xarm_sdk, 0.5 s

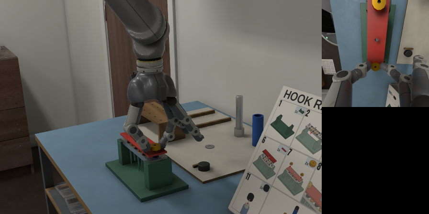R 482 -251 125, -1 0 -100, 100 -9 -1, 22, tips 0 -22 175, 30 108 170, 0 22 178, -30 108 170. Base. Camera -25 -1138 540, 49 82 -31, 85 -53 -5
arm.set_servo_cartesian([481.8, -250.6, 125.4, -179.7, 0.1, 85.0])
arm.set_gripper_position(121)
arm.move_thumb(0.0, -22.5, 175.5)
arm.move_index(30.3, 108.3, 170.1)
arm.move_middle(0.0, 22.5, 177.7)
arm.move_ring(-30.3, 108.3, 170.1)
base.move(0.0, 0.0, 0.0)

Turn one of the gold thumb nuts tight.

arm.set_servo_cartesian([479.5, -252.2, 125.5, -180.4, 0.6, 21.9])
arm.set_gripper_position(34)
arm.move_thumb(0.0, -14.8, 172.9)
arm.move_index(30.3, 103.0, 173.0)
arm.move_middle(0.0, 7.8, 172.9)
arm.move_ring(-30.3, 103.0, 173.0)
